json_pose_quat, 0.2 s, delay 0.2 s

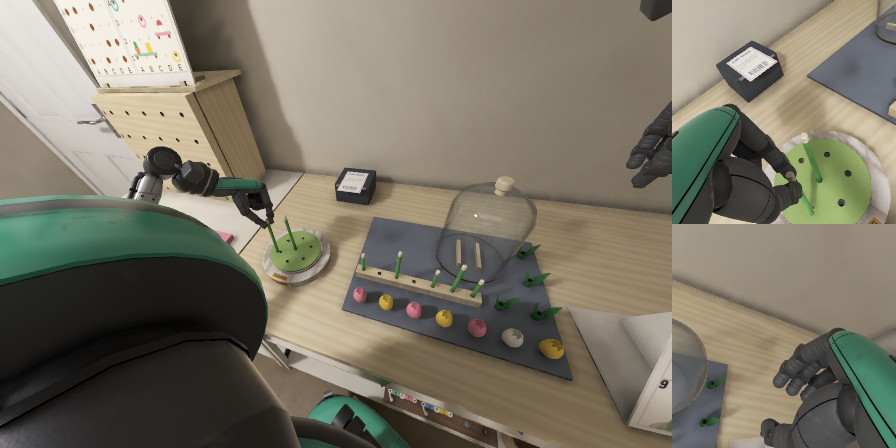R 565 -54 317, 0 0 -100, 100 0 0, 30, tips 15 24 125, 21 69 126, 4 70 125, -12 70 122, -28 72 109. L 284 466 151, 1 -34 -94, -100 0 -1, 0, tips 15 -37 124, 16 -54 126, 7 -45 63, -10 -43 56, -22 -41 51. Base. Head 42 38. Camera 126 58 501, 49 53 -69, 66 -74 -10
{"right": {"position": [0.565, -0.054, 0.317], "rotation": [0.000, -0.707, -0.707, 0.000], "gripper": 0.030, "thumb": [0.015, 0.024, 0.125], "index": [0.021, 0.069, 0.126], "middle": [0.004, 0.070, 0.125], "ring": [-0.012, 0.070, 0.122], "little": [-0.028, 0.072, 0.109]}, "left": {"position": [0.284, 0.466, 0.151], "rotation": [0.118, 0.694, -0.699, 0.125], "gripper": 0.000, "thumb": [0.015, -0.037, 0.124], "index": [0.016, -0.054, 0.126], "middle": [0.007, -0.045, 0.063], "ring": [-0.010, -0.043, 0.056], "little": [-0.022, -0.041, 0.051]}, "base": [0.000, 0.000, 0.000], "head": [0.733, 0.665]}

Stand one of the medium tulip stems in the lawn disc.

{"right": {"middle": [0.004, 0.069, 0.125]}, "left": {"position": [0.290, 0.466, 0.146], "thumb": [0.017, -0.053, 0.118], "index": [0.019, -0.038, 0.119], "middle": [0.007, -0.044, 0.064]}}
